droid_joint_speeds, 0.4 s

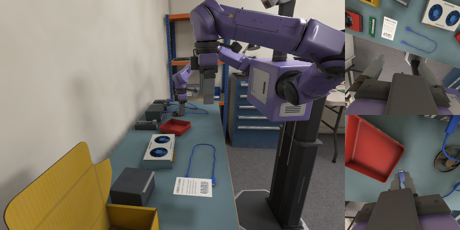R joints 122 30 47 97 -41 -76 59, 520 -156 77, -1 0 -100, 20 -98 -1, 16. L joints 163 59 38 92 -10 -132 70, 448 394 341, 0 0 -100, 0 -100 0, 94. Torso joints 734. Base. Camera 525 965 507, 5 -93 -37, -100 -3 -6

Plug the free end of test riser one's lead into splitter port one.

[-0.24, -0.09, -0.08, -0.58, 0.14, -0.02, 0.11, 1.00, 0.00, 0.01, 0.00, 0.01, -0.01, 0.00, 0.00, 0.00, 0.003, 0.000, 0.000, 0.000]
